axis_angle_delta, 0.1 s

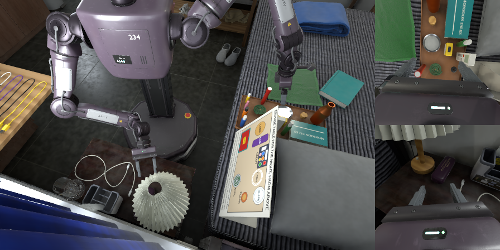R 423 25 63, 83 17 -53, 26 -96 10, 63. L 66 654 253, 7 28 -96, 97 -26 0, 110. Base. Camera 697 243 973, -51 -4 -86, -5 100 -1

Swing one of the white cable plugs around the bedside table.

right position: -1.1 -2.0 0.7; rotation: -0.08 -0.11 0.99 14.4; gripper: 2.9
left position: 0.0 0.0 0.0
base: 0.0 0.0 0.0
